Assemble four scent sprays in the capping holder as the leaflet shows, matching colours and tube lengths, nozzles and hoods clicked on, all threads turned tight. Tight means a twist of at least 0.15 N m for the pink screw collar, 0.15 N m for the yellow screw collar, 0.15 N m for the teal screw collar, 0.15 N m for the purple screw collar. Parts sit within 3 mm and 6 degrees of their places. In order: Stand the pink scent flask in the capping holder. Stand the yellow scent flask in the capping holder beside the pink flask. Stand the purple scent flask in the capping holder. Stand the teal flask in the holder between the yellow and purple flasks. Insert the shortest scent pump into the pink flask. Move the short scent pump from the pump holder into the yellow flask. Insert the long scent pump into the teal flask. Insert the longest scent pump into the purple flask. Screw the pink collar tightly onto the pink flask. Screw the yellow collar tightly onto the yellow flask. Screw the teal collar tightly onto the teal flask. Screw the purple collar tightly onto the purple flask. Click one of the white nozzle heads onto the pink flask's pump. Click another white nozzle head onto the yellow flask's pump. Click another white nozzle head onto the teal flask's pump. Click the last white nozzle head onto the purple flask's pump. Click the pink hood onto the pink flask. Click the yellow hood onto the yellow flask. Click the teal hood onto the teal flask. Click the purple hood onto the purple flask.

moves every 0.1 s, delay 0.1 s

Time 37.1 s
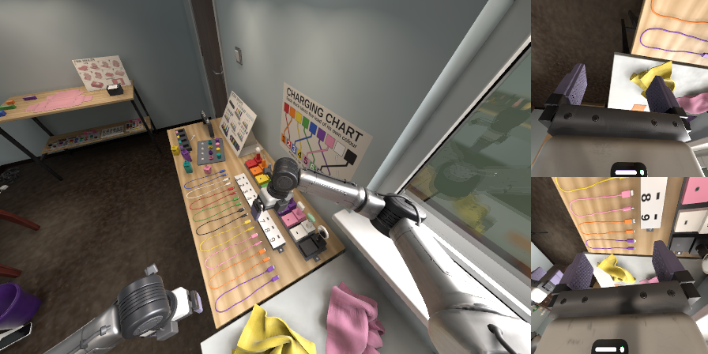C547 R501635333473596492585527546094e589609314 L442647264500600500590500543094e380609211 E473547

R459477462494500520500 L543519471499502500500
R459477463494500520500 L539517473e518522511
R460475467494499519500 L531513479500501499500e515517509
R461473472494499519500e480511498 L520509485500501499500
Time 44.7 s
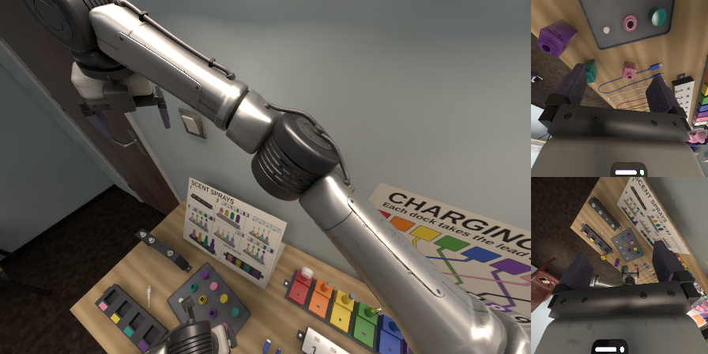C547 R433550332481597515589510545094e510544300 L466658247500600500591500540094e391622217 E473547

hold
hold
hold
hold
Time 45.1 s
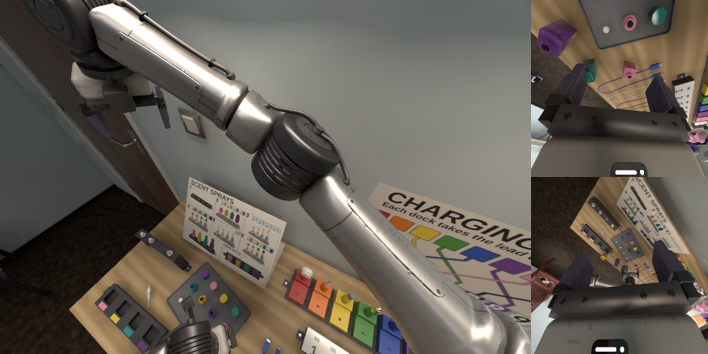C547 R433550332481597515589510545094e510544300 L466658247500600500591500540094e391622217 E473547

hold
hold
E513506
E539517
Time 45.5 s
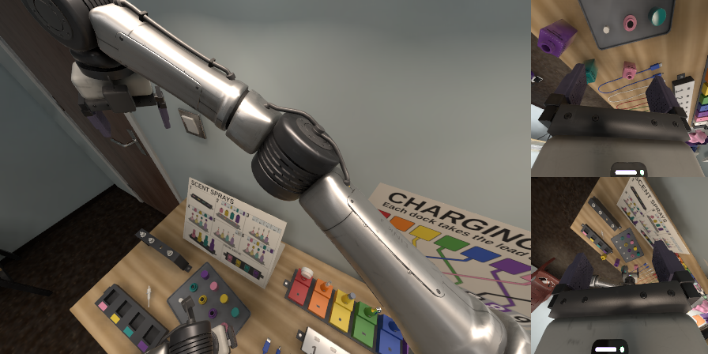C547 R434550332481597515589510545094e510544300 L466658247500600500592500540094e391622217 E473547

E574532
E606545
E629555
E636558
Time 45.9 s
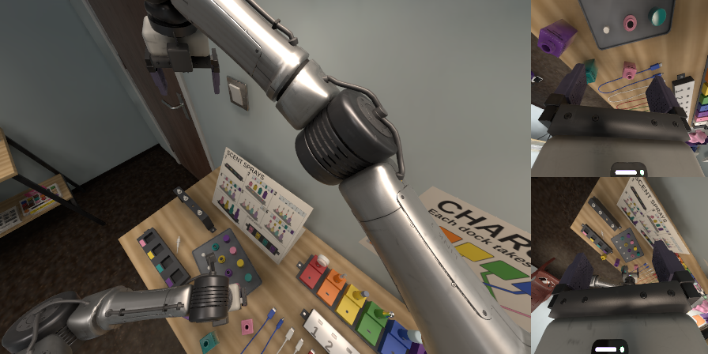C555 R467547349487597520598510517094e530541295 L473655258500600500599500511094e392620251 E490554

E627554
E603544
E567529
hold
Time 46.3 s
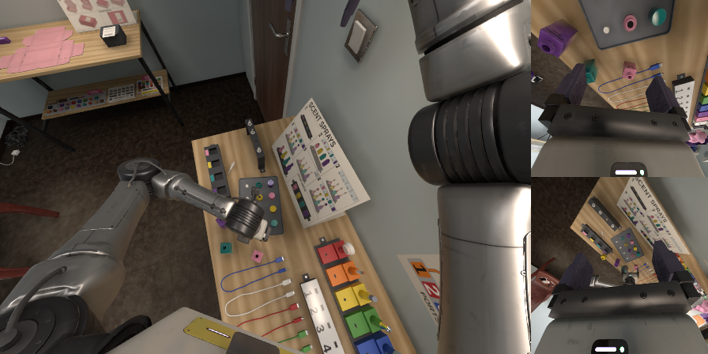C566 R523544353497597524595510471094e556538277 L487652270500600500594500465094e412616301 E517566

hold
hold
hold
hold
hold
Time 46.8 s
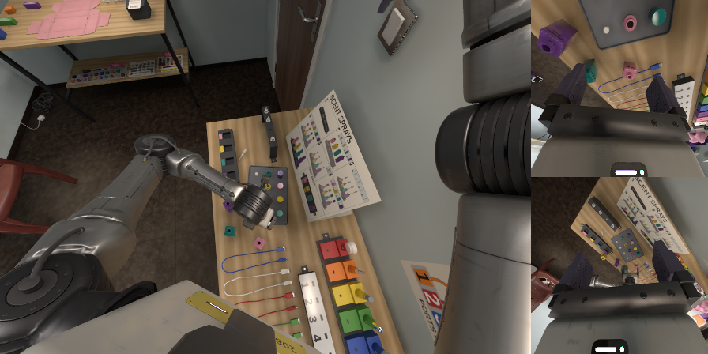C569 R538543351500597524591510459094e560537271 L492651272500600500589500454094e421616312 E524569

L500504495500500500460
L501508488500500500460
L502516476500501500460
L502522468
L503526463500501500500
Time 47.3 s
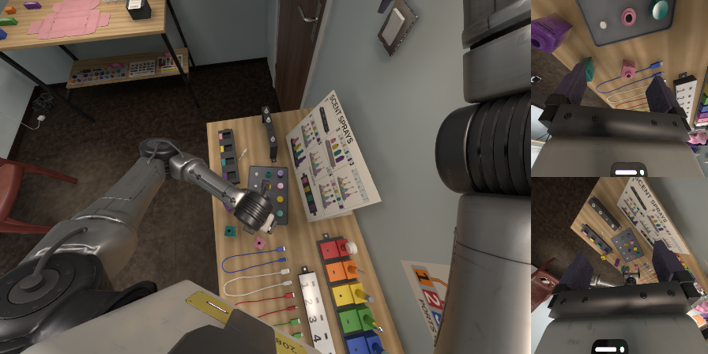C569 R538543351500597524591510459094e560537271 L492655267500600500589500453094e423619310 E524569

L503528465500501500464
L502529474500502500500
L500528484
L500521494
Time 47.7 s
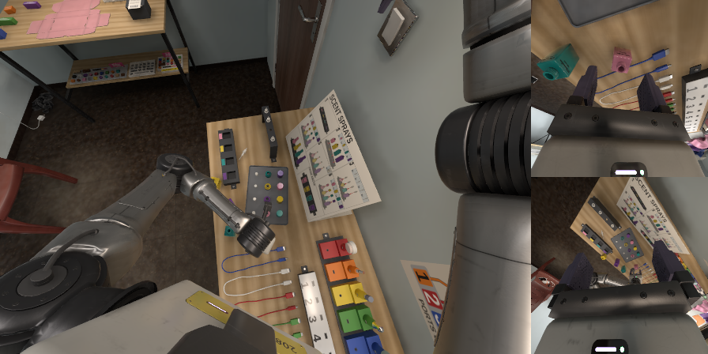C569 R538543351500597524591510459094e560537271 L493666254500600500588500452059e428629302 E524569

L500513499
L500506500e500499501
L500503500
hold
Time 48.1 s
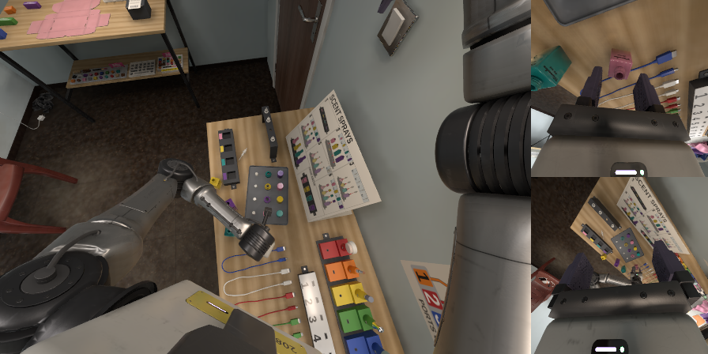C569 R538543351500597524591510459094e560537271 L493673252500600500587500451050e427632300 E524569

hold
hold
L500505500
L500512500
L500519500
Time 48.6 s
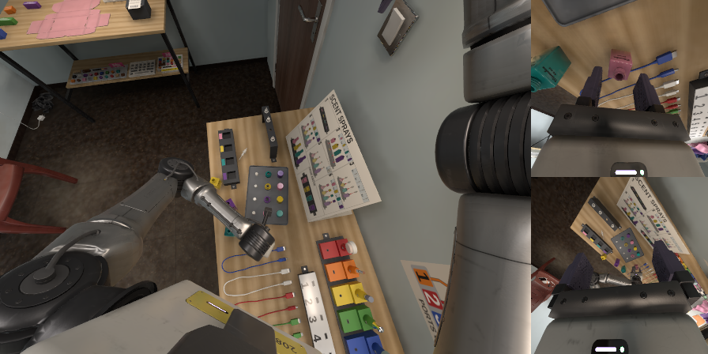C569 R538543351500597524591510459094e560537271 L493673252500600500587500451050e427631300 E524569

L500522500
L500518500
L500512500
L500506500
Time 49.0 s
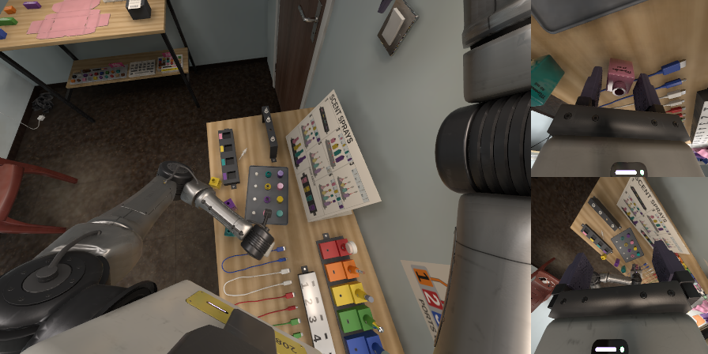C569 R538543351500597524591510459094e560537271 L493681252500600500587500451050e426633298 E524569

hold
hold
L500499501500500500460
L500500501500500500460
L500500500500500500460
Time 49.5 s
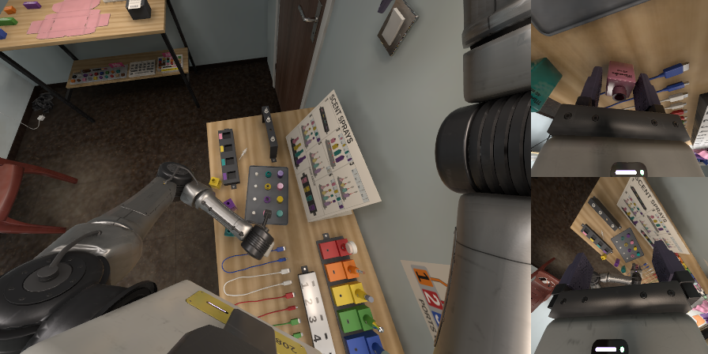C569 R538543351500597524591510459094e560537271 L493683252500600500587500451050e425634298 E524569

hold
L500500500500500500460
L500500500500500500490
L500500500500500500490
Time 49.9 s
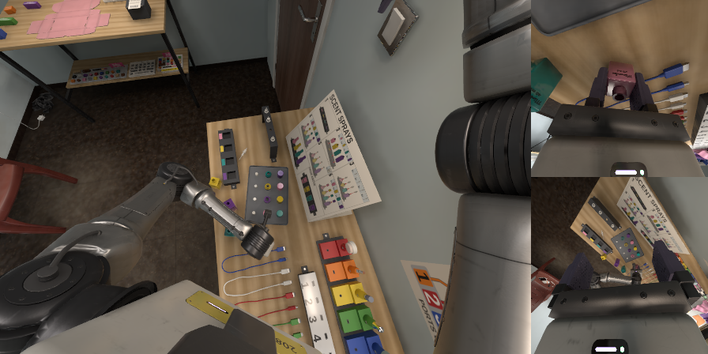C569 R538543351500597524591510459094e560537271 L493683252500600500587500451036e425634298 E524569

L500500500500500500490
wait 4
L500491500500501500500
L499482502500502500500
L496479514500506500500
L491483527500510500500e488475521
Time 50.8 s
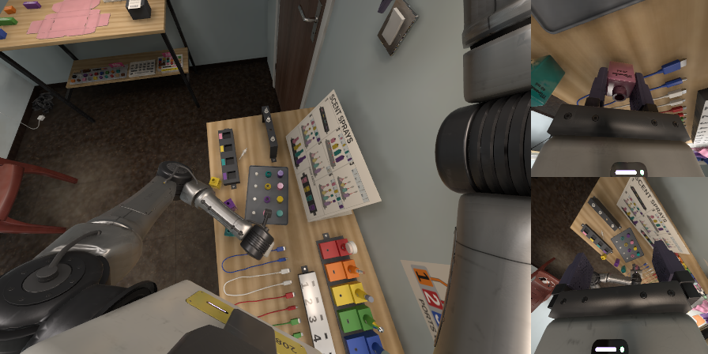C569 R538543351500597524591510459094e560537271 L493679252500600500587500450036e426633299 E524569

L486488541500510500500
L483492550500509500500
L482495553500509500500
L482496553500509500500
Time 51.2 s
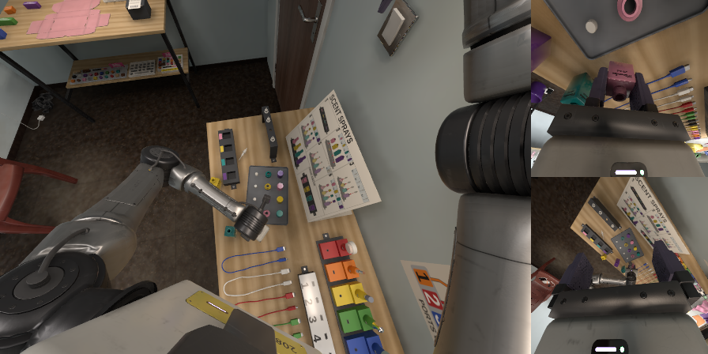C569 R538543351500597524591510459094e560537271 L488674267500600500579500439036e417621307 E524569

L482496553501509500500
L482496554501510500500e472468508
L482496554500510500500
L482496554500510500500
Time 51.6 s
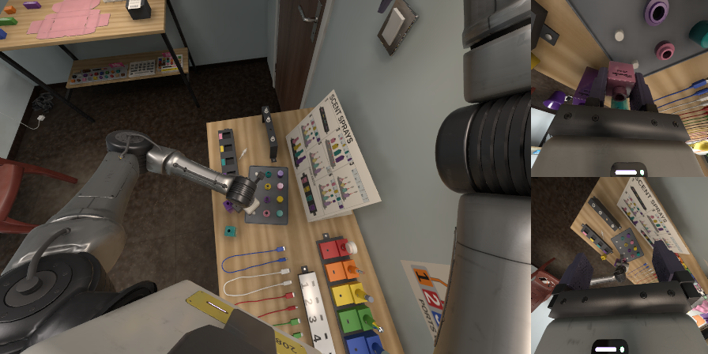C569 R538543351500597524591510459094e560537271 L481672289500600500570500429036e404609311 E524569

L482496553500510500500
L482496553501511500500
L482497553501511500500
L482497554500510500500
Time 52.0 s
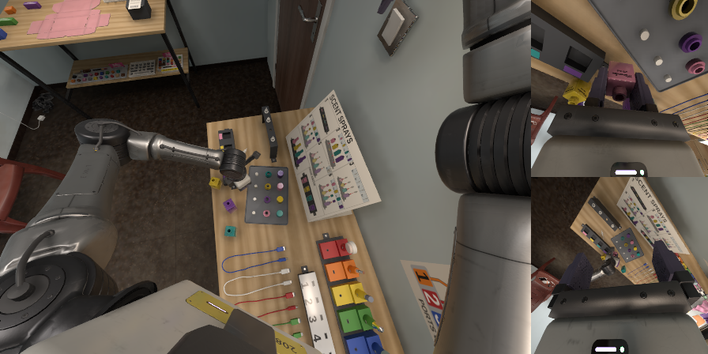C569 R538543351500597524591510459094e561537271 L473671312500600500559500419036e396599312 E524569

L482496554500510500500
L482496554501511500500
L482496553501511500500e500488504
L482496553500510500500
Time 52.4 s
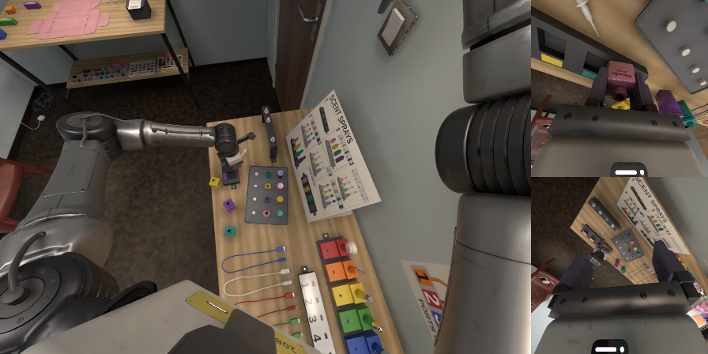C569 R538543351500597524591510459094e560537271 L466670334500600500546500411036e393594313 E524569

L482496554500509500500
L482496553500509500500
L482497553501509500500
L483500550501509501500
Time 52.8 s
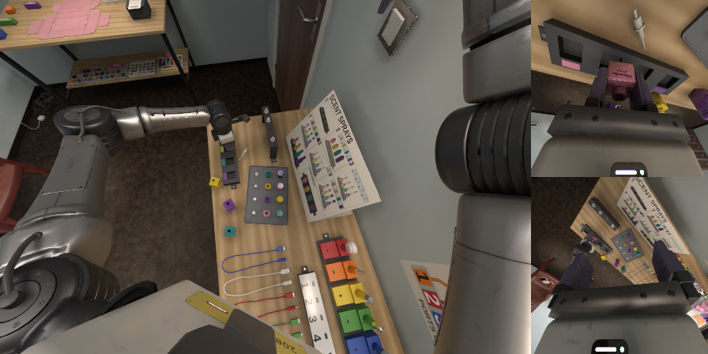C569 R538543351500597524591510459094e560537271 L459668356500600499533499406036e395591315 E524569

L487507539501510501500
L492514525501510500500
L496518511500507500500
L499516503
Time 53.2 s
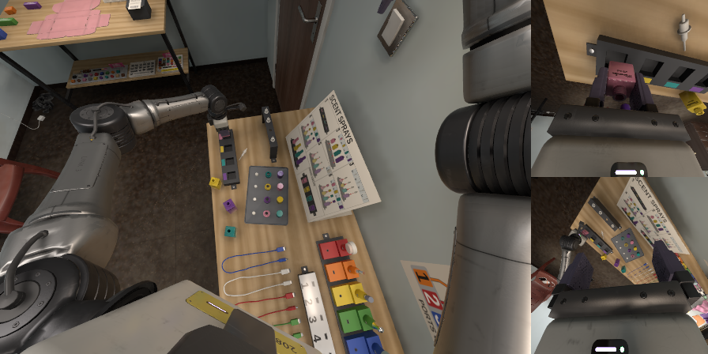C569 R538543351500597524591510459094e560537271 L453670373500600500520500402036e402593317 E524569

L500509500
L500504500
hold
hold
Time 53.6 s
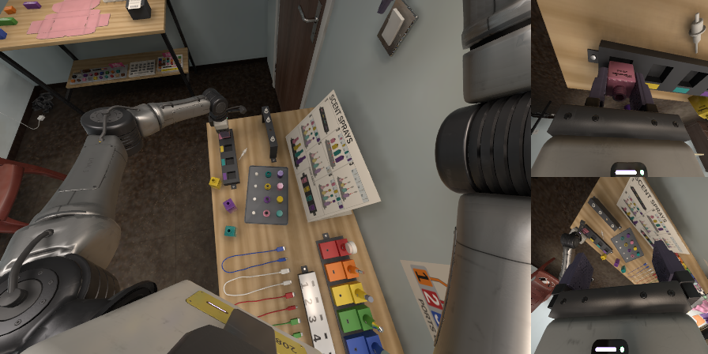C569 R538543351500597524591510459094e560537271 L452675374500600500518500402036e404595317 E524569

hold
L501501500
L500503500
L500504500
L500504500
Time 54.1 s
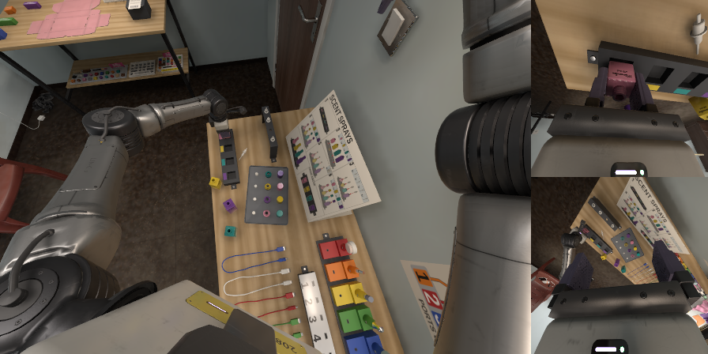C569 R538543351500597524591510459094e560537271 L453676374500600500518500402036e404596317 E524569

L501504500
L500505500
L500505500
L499505500
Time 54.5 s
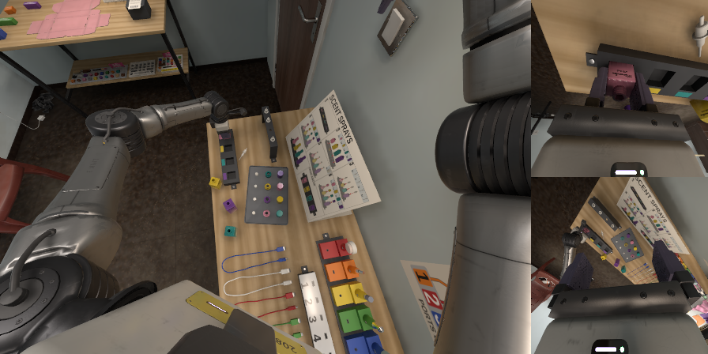C569 R538543351500597524591510459094e560537271 L453678374500600500517500402036e405597317 E524569

L499505500
L500505500
L500505500
L500504500e503499502
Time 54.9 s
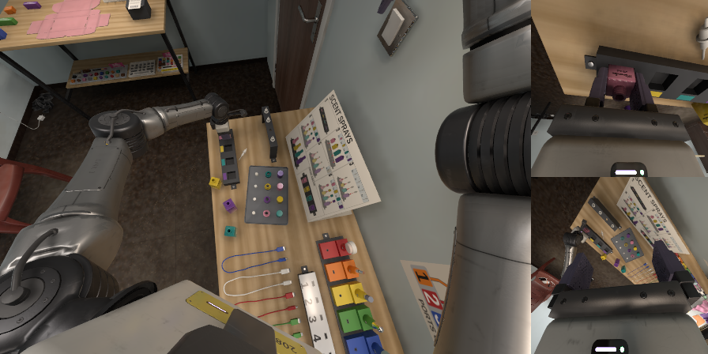C569 R538543351500597524591510459094e560537271 L453680374500600500518500402036e406598317 E524569

L499503500
hold
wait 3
L500501500500500501510
L500501500500500501509
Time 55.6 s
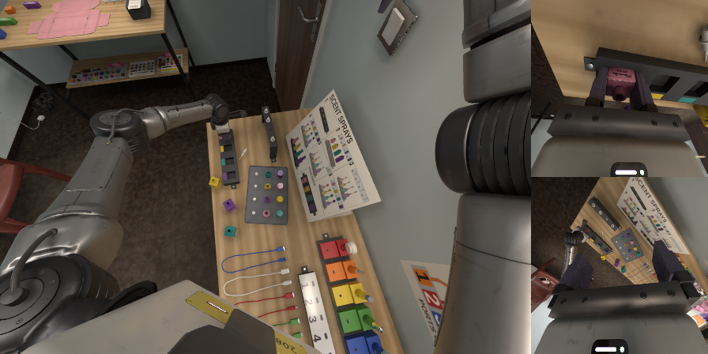C569 R538543351500597524591510459094e560537271 L453681374500600500517500402036e407598317 E524569

hold
hold
L500500500
hold
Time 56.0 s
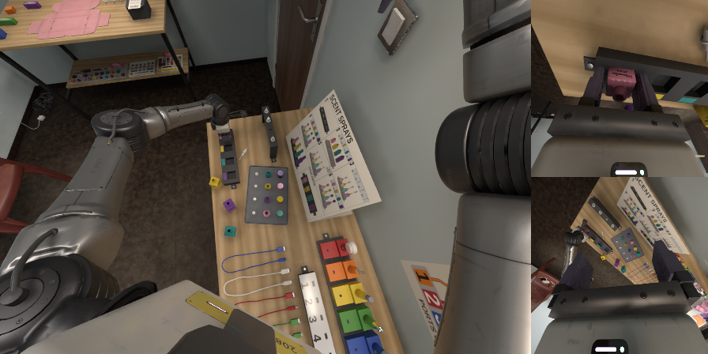C569 R538543351500597524591510459094e560537271 L453681374499600500518500402046e407598317 E524569

hold
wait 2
L500491500
L500481500500501500505
L500471499500503499500
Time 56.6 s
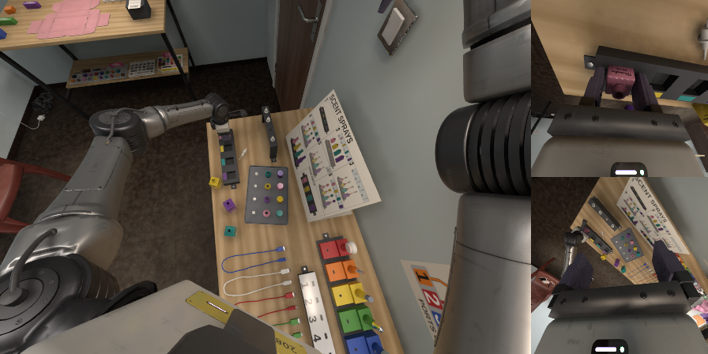C569 R538543351500597524591510459094e560537271 L453679374499600500517500402045e406597317 E524569

L499467495500505499500
L497473478500507500500
L495483460500509500500
L494492448500509500500e464488486
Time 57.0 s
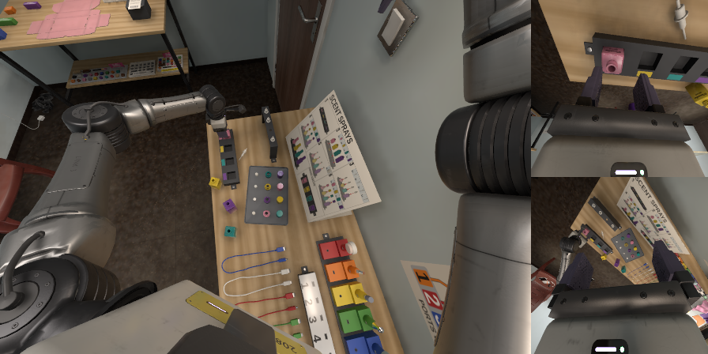C569 R538543351500597524591510459094e560537271 L452667368500600501509501400050e399591316 E524569

L494494444499508500500e467490485
L494494444499508500500e470491485
L494495444499509500500
L493496444499509500500
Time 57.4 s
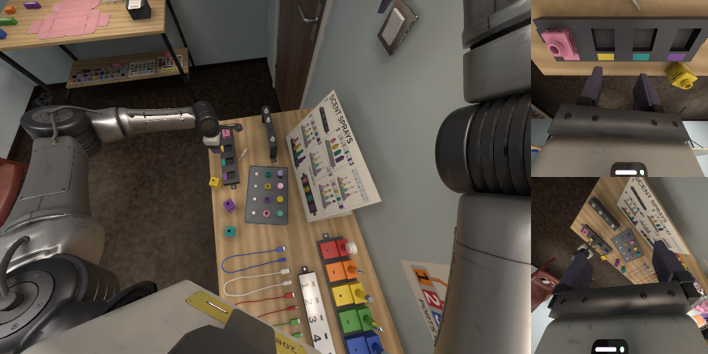C569 R538543351500597524591510459094e560537271 L449664346500600501497501400050e384587310 E524569

L493496444499509500500
L494497444499508500500
L494499447499508500500
L495507458499509500500
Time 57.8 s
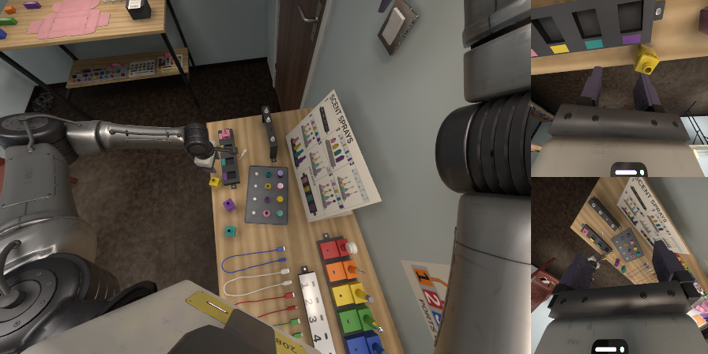C569 R538543351500597524591510459094e560537271 L447662323500600500485500401050e375585304 E524569

L497514472499510500500
L499516487500507500500
L500514495
L500509500
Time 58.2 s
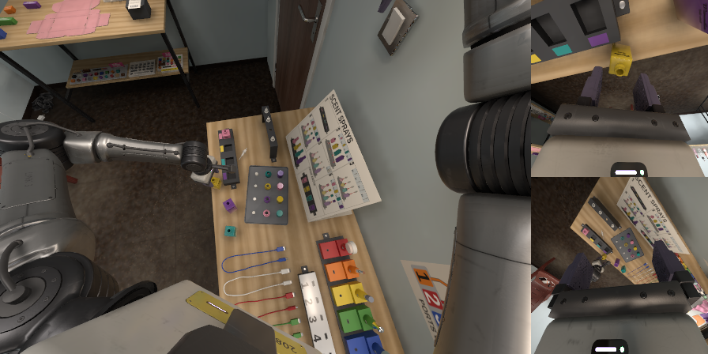C569 R538543351500597524591510459094e560537271 L445667313500600500474500403050e372587301 E524569

L500504500
hold
hold
L500506500e502499502
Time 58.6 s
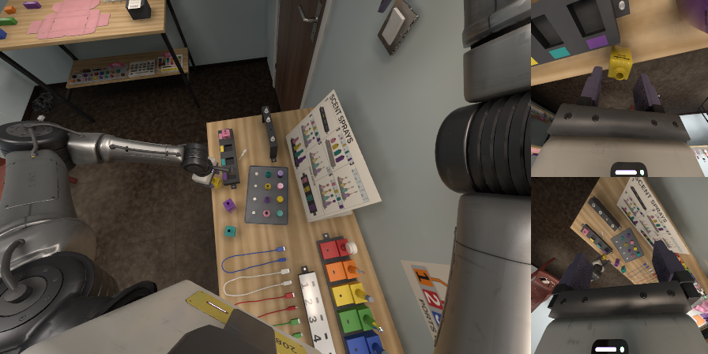C569 R538543351500597524591510459094e560537271 L445669313500600500474500403050e372588301 E524569

L500513500500499499500
L501520500
L500523500
L500519500
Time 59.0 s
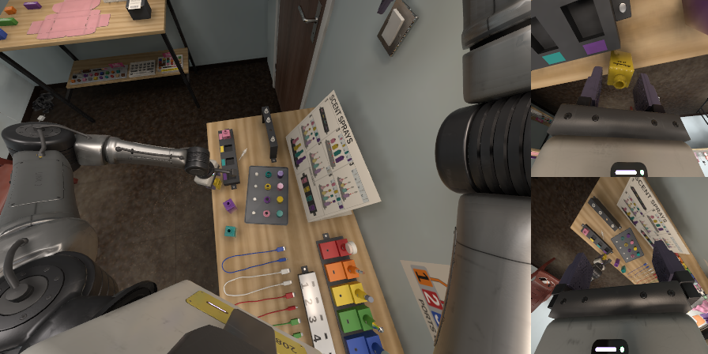C569 R538543351500597524591510459094e561537271 L446675313501600500475500403050e374590302 E524569

L500512500
L500506500
hold
hold
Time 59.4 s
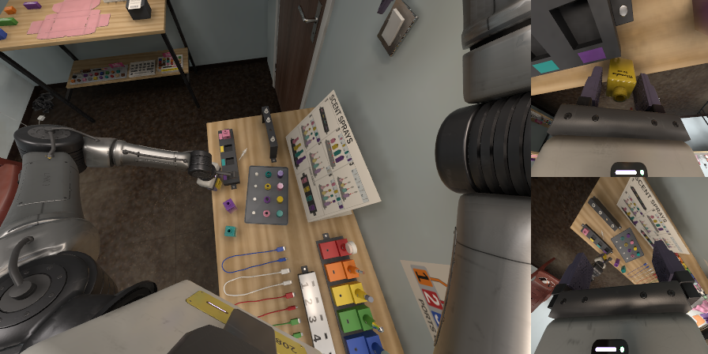C569 R538543351500597524591510459094e560537271 L446680313501600500475500403050e375592302 E524569

L500500500500500500460
L500500500500500500460
L500500500500500500460
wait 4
L500500500500500500460
L500500500500500500464
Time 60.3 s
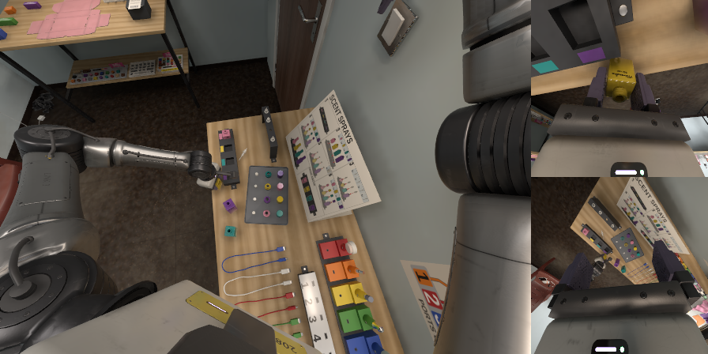C569 R538543351500597524591510459094e560537271 L445680313501600500475500403039e375592302 E524569

hold
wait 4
L500490500
L500479502500498500500
L502471510500492500500
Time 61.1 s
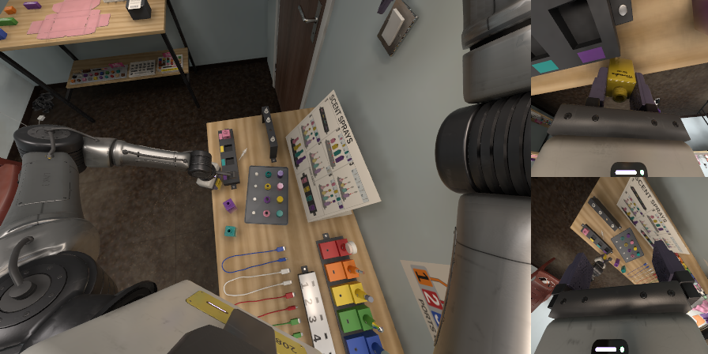C569 R538543351500597524591510459094e560537271 L445679313501600500475500403036e375592302 E524569

L505469521500488500500
L509475537500487500500
L512484550500488500500
L513492556500490500500e524498519
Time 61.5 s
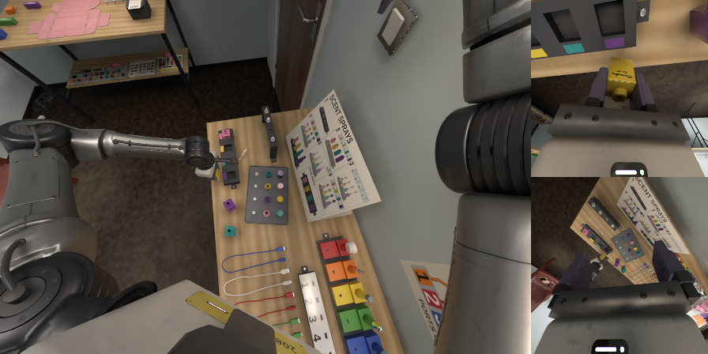C569 R538543351500597524591510459094e561537271 L447668318501600500486500401036e375588303 E524569

L514495557500491500500
L513497557500491500500
L512499553500490500500
L509506540501489500500
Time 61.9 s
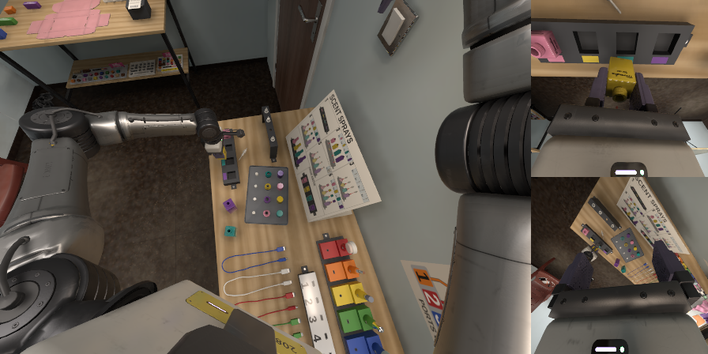C569 R538543351500597524591510459094e560537271 L453665344501600499503499400036e385587310 E524569

L506513526501489500500
L502518512501493501500
L501516504500497500500
L500510500500499500500
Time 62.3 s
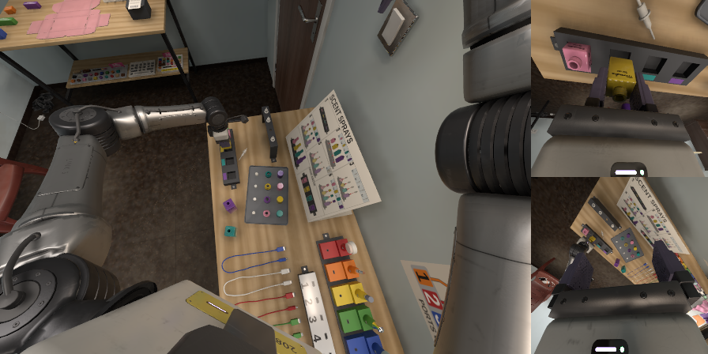C569 R538543351500597524591510459094e560537271 L456669357500600500517500401036e393591314 E524569

hold
hold
hold
L500501500
L499503500
